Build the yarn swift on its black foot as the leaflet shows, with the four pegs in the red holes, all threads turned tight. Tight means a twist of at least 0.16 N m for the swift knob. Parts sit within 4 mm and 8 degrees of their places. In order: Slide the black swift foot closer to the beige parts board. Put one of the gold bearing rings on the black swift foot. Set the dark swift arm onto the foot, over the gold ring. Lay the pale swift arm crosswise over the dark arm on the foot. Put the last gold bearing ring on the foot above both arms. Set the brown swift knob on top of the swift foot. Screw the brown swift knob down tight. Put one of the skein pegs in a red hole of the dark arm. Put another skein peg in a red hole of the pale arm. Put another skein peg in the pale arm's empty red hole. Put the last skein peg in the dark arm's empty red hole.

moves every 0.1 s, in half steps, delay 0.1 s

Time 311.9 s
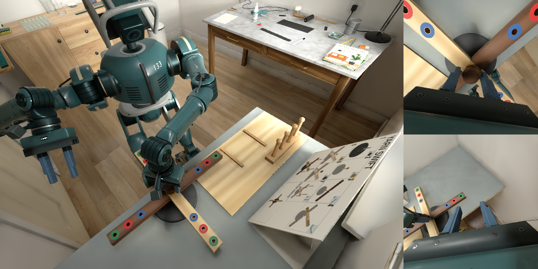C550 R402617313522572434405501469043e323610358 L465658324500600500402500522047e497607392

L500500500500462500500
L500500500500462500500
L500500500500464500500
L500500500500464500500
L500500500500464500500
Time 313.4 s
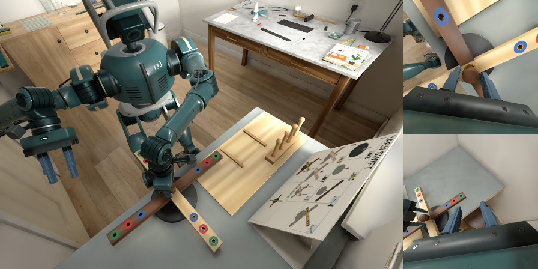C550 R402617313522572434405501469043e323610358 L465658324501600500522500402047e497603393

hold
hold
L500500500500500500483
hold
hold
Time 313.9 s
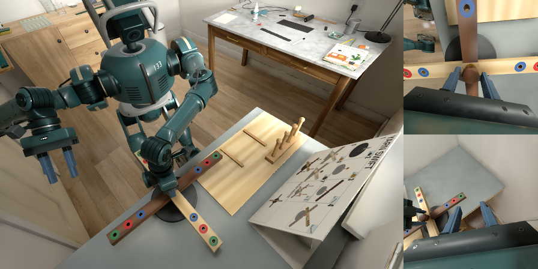C550 R402617313522572434405501469043e323610358 L465658324500600501541500409041e497603393

hold
L500500500500508500500
L500500500498546499500
L500500500498588499490
L500500500500610500500
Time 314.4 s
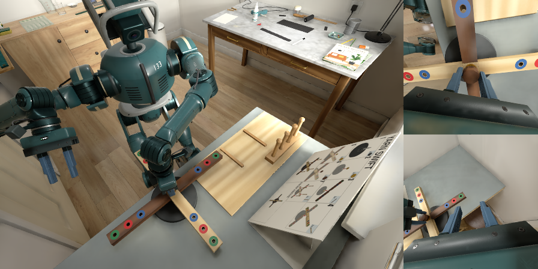C550 R403617313522572434405501469043e323610358 L465658325500600500520500402037e497604393

L500500500500614500500
L501500498500612500500
L501500498500614500500
L501500498498612499500
L501500498499614502500
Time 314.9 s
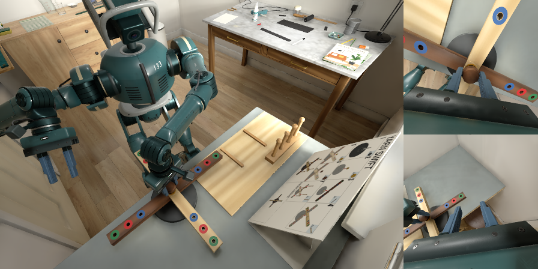C550 R402617313522571434405501469043e323610358 L465658325500600501426501433037e497605393

L501500498500614500500
L501500498498608499500
L501500498497582501500
L501500498500554500500
L500500500500540500500
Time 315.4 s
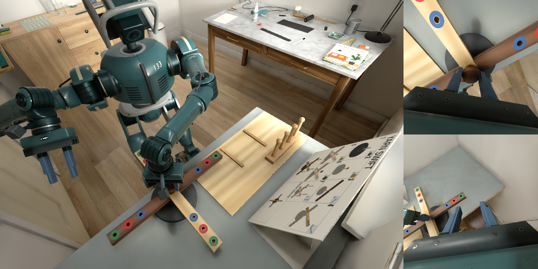C550 R402617313522572434405501469043e323610358 L465658325500600500401500516037e497606392

L500500500500538500500
L500500500500538500500
L500500500500538500500
L500500500500536500500
L500500500500536500500
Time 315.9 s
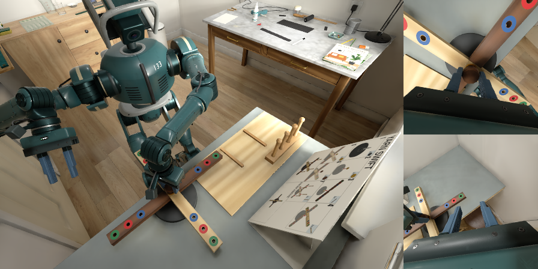C550 R402617313522572434405501469043e323610358 L465658325500600500413500549037e497607392

L500500500500538500500
L500500500500538500500
L500500500500538500500
L500500500500542500500
L500502500500566500500
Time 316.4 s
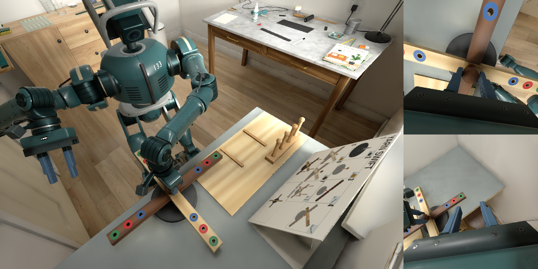C550 R402617313522572434405501469043e323610358 L465658325500600500435500576037e497607392

L500502500500594500500
L500502500500610500500
L500502500500614500500
L500502500500614500500
L500502500500614500500
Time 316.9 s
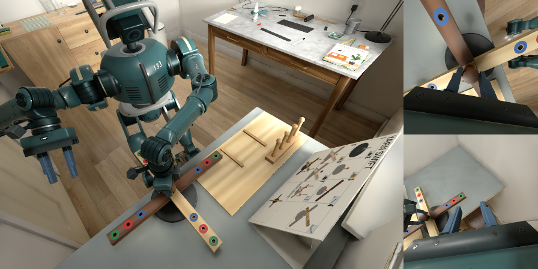C550 R402617313522572434405501469043e323610358 L465658324500600500519500598037e497608392

L500502500500614500500
L500502500500614500500
L500502500500614500500
L500502500500606500500
L500502500500566500500
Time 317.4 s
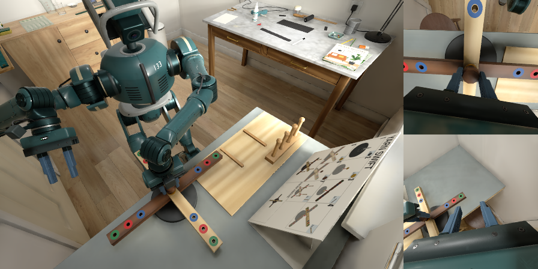C550 R402617313522572434405501469043e323610358 L465658324500600500594500534037e498608392

L500502500500526500500
hold
hold
L500502500500498500510
L500502500500498500509
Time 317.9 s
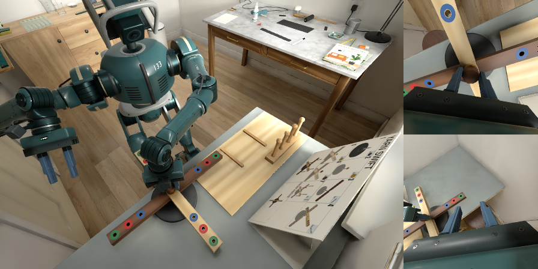C550 R402617313522572434405501469043e323610358 L465658324500600500599500514037e498609392

hold
hold
L500498500500492500500
L500498500500454500500
L500500500500412500500
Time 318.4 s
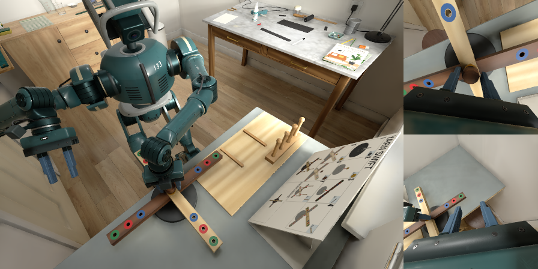C550 R402617313522572434405501469043e323610358 L465658324500600500598500520046e498609392

L500500500500392500500
L500500500500388500500
L500500500500388500500
L500500500500386500500
L500500500500388500500
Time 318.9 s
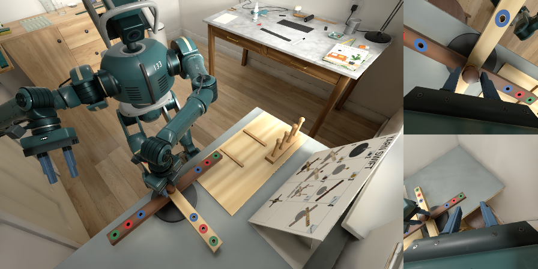C550 R403617313522572434405501469043e323610358 L465658325500600500536500593046e498608392

L500500500500388500500
L500500500500386500500
L500498500500386500500
L500498500500386500500
L500500500500388500500
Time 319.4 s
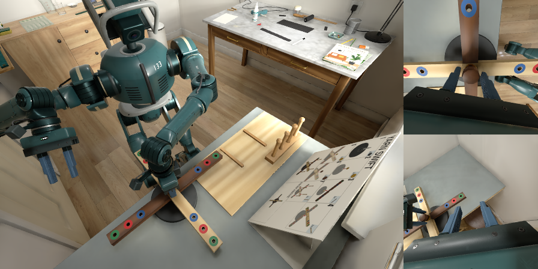C550 R403617313522572434405501469043e323610358 L465658325500600500438500579046e497607392

L500500500500388500500
L500500500500392500500
L500500500500418500500
L500500500500446500500
L500500500500458500500
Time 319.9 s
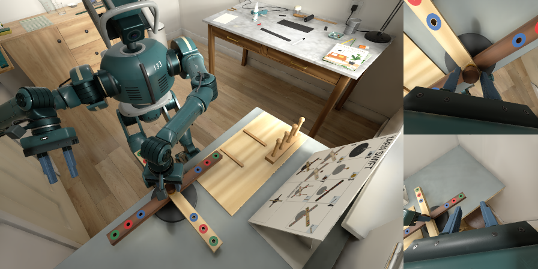C550 R403617313522572434405501469043e323610358 L465658325500600500400500502046e497607392

L500500500500462500500
L500500500500464500500
L500500500500458500500
L500500500500432500500
L500500500500404500500
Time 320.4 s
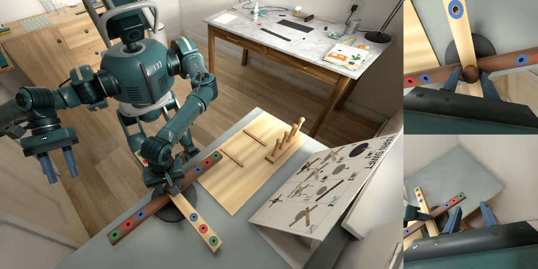C550 R402617313522572434405501469043e323610358 L465658325500600500407500463046e497606393

L500500500500392500500
L500500500500388500500
L500500500500386500500
L500500500500386500500
L500500500500386500500
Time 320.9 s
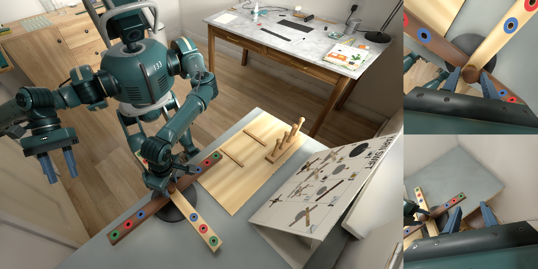C550 R402617313522572434405501469043e323610358 L465658325500600500482500402046e497605393

L500500500500396500500
L500500500500432500500e497492501
hold
hold
L500500500500500500483
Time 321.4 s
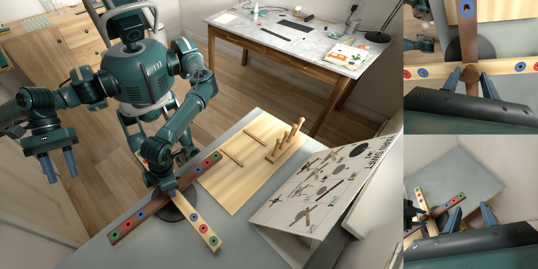C550 R402617313522572434405501469043e323610358 L465658325501600500541500409046e497604393

hold
hold
hold
L500500500500508500500
L500500500500546500500
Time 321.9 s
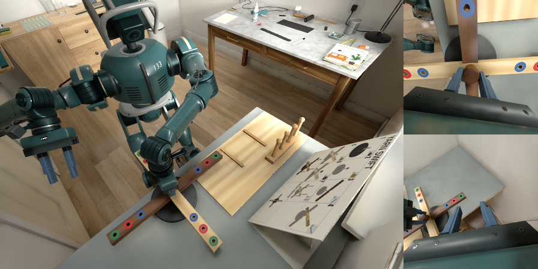C550 R403617313522572434405501469043e323610358 L465658325501600500541500409036e497604393

L500500500500588500490
L500500500500608500500
L500500500500612500500
L500500500500614500500
L500500500500614500500
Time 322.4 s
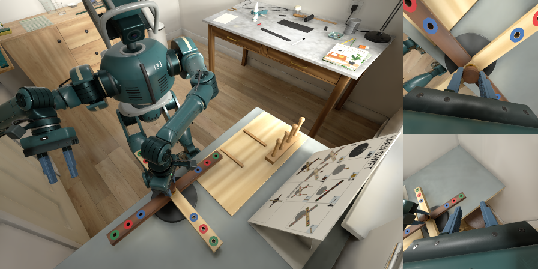C550 R403617313522572434405501469043e323610358 L465658325500600500459500409036e497605393

L500500500500614500500
L500500500500614500500
L500500500500614500500
L500500500500608500500
L500500500500582500500
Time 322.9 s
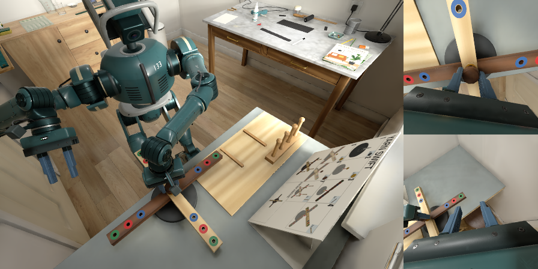C550 R402617313522572434405501469043e323610358 L465658325500600500401500489036e497607392

L500500500498554499500
L500500500498540499500
L500500500500538500500
L500500500500538500500
L500500500500536500500
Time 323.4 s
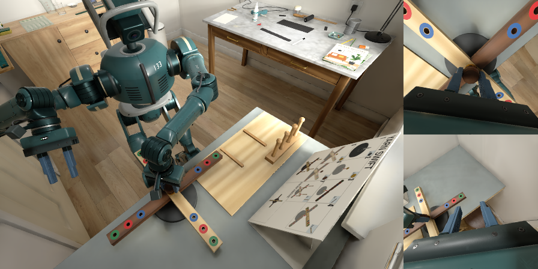C550 R402617313522572434405501469043e323610358 L465658325500600500407500536036e498607393

L500500500500536500500
L500500500500538500500
L500500500500538500500
L500500500500536500500
L500500500500536500500
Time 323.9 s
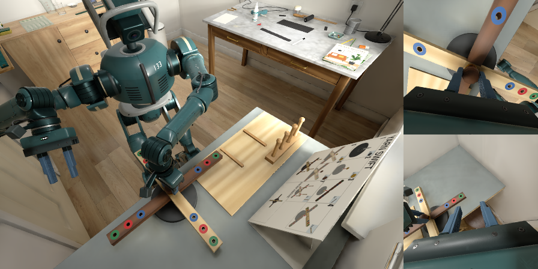C550 R402617313522572434405501469043e323610358 L465658325500600500425500566036e498607392

L500500500500538500500
L500500500498538499500
L500500500498536499500
L500500500500536500500
L500500500500538500500
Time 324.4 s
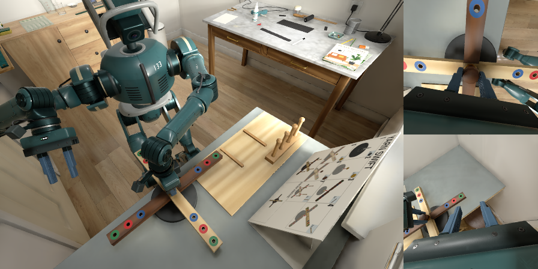C550 R402617313522572434405501469043e323610358 L465658325500600500451500587036e498608392

L500500500498538499500
L500500500500542500500
L500500500500568500500
L500500500498596499500
L500500500498610499500
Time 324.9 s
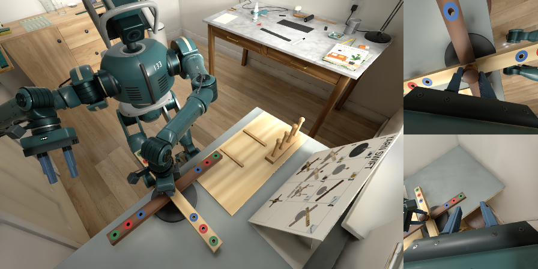C550 R402617313522572434405501469043e323610358 L465658325500600500499500600036e498608392

L500500500500614500500
L500500500500614500500
L500500500499612502500
L500502500499614502500
L500502500499608502500
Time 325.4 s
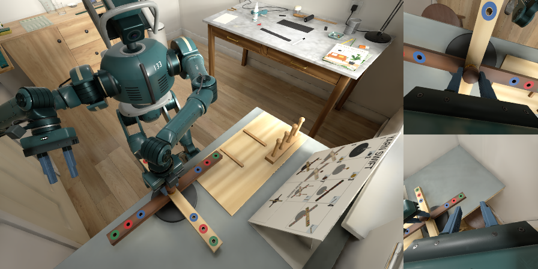C550 R402617313522572434405501469043e323610358 L465658324500600501585499552036e498609392

L500500500500566500500
L500500500500526500500
hold
hold
L500500500500498500510
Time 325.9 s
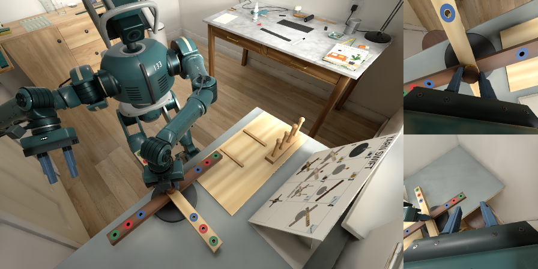C550 R402617313522572434405501469043e323610358 L465658324500600500599500514036e497609392

hold
hold
hold
L500500500499494502500
L500500500499454502500
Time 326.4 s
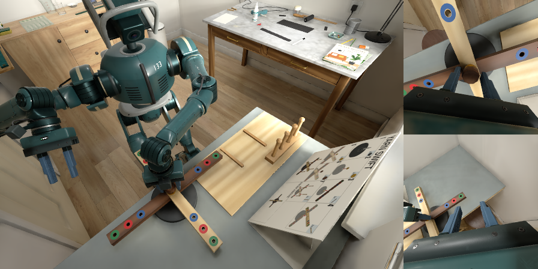C550 R402617313522572434405501469043e323610358 L465658324500600500599500515046e498609392

L500500500500412500500
L500500500500392500500
L500500500500388500500
L501500498500386500500
L500500500502388501500
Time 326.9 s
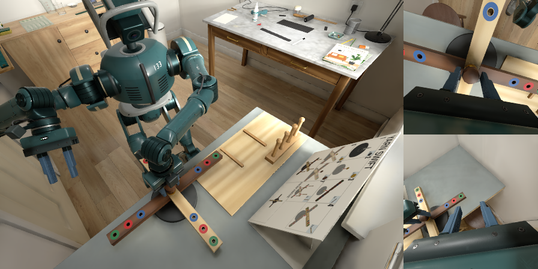C550 R403617313522572434405501469043e323610358 L465658324500600500555500584046e498608392

L500500500500388500500
L500500500500386500500
L500500500500388500500
L500500500500386500500
L500500500500388500500
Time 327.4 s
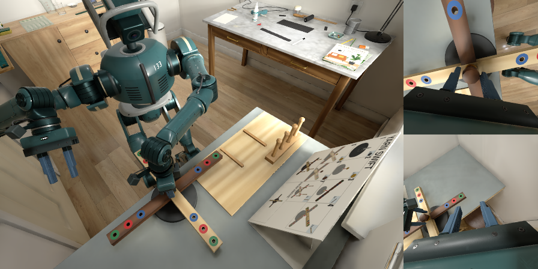C550 R402617313522572434405501469043e323610358 L465658324500600500456500590046e498608392

L500500500500392500500
L500500500500418500500
L500500500500446500500
L500500500500460500500
L500500500500462500500
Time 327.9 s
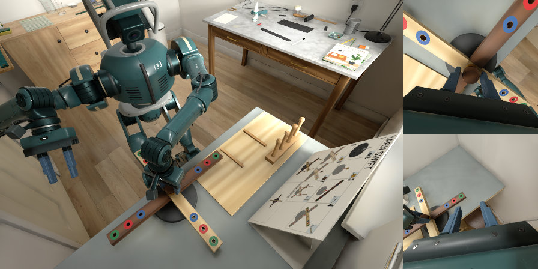C550 R403617313522572434405501469043e323610358 L465658324500600500406500535046e497607392

L500500500500462500500
L500500500500464500500
L500500500500464500500
L500500500499462502500
L500500500499462502500
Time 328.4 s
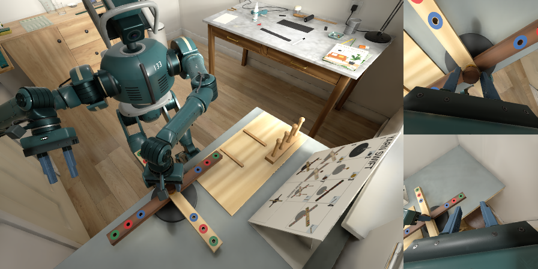C550 R402617313522572434405501469043e323610358 L465658324500600500400500501046e498607392

L500500500500464500500
L500500500500464500500
L500500500500458500500
L500500500500432500500
L500500500500404500500
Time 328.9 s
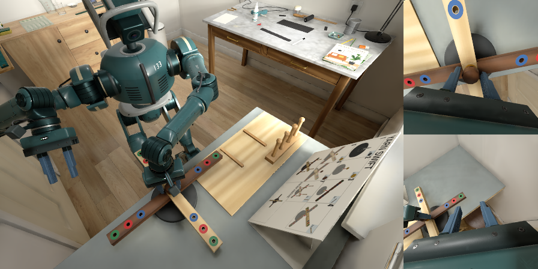C550 R403617313522572434405501469043e323610358 L465658324500600500407500463046e498607393

L500500500502390501500
L500500500502388501500e494488501
L500500500500386500500
L500498500500386500500
L500500500502386501500
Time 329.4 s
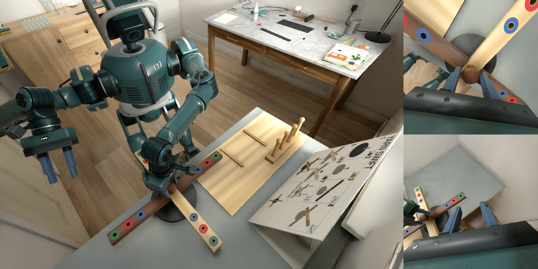C550 R402617313522572434405501469043e323610358 L465658324500600500481500402046e497604393

L500500500502396501500
L500500500500434500500
hold
L500500500500496500500
L500500500500500500484
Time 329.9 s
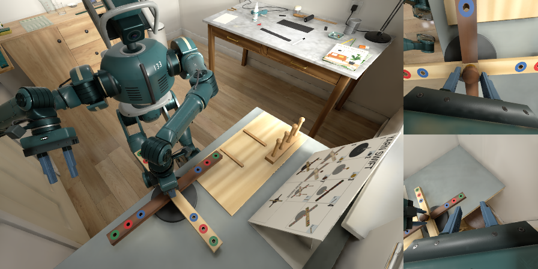C550 R403617313522572434405501469043e323610358 L465658324500600500541500409046e497604393

hold
hold
hold
L500500500500508500500
L500500500500546500500
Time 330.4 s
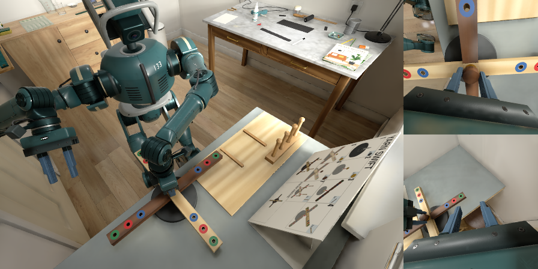C550 R402617313522572434405501469043e323610358 L465658325500600500540500409037e497604393

L500500500500588500490
L500500500500610500500
L500500500498614499500
L501500498498612499500
L501500498500614500500
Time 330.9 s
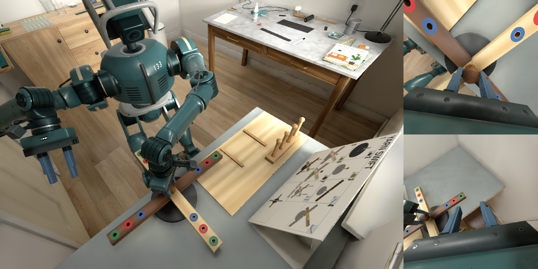C550 R402617313522572434405501469043e323610358 L465658325500600500459500409037e497605393

L501500498500614500500
L501500498498608499500
L501500498498582499500
L501500498500554500500
L501500498500540500500
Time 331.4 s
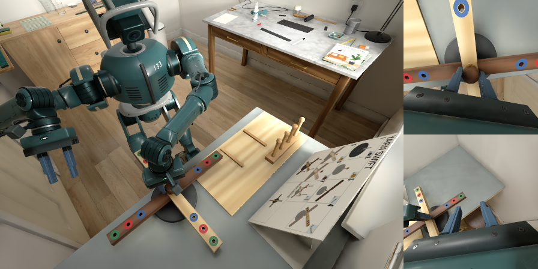C550 R402617313522571434405501469043e323610358 L465658325500600500403500474037e497606393

L501500498498538499500
L501500498498538499500
L501500498500538500500
L500500500500486500500
L500500500500472500500
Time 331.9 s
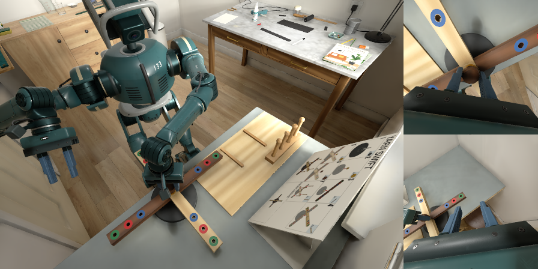C550 R402617313522572434405501469043e323610358 L465658324500600500400500506037e497606392

hold
hold
hold
L500500500500518500500
L500500500500538500500
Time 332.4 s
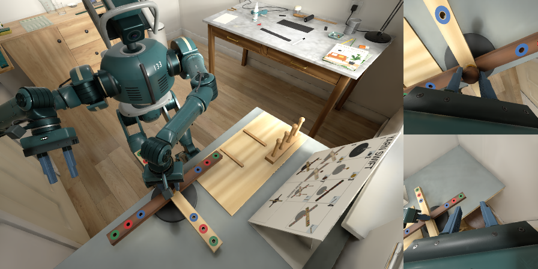C550 R402617313522572434405501469043e323610358 L465658324500600500400500498037e497606392

L500500500500542500500
L500500500500534500500
L500500500500520500500
hold
L502500501500504500500
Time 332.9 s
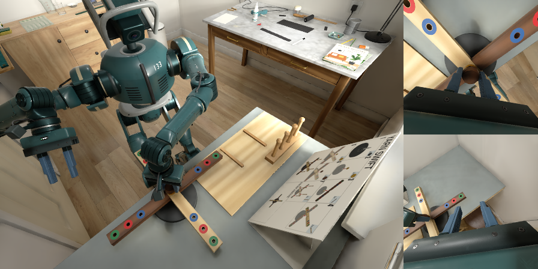C550 R402617313522572434405501469043e323610358 L465658324500600500402500522037e497607392

hold
hold
L500500500500500500514
hold
hold
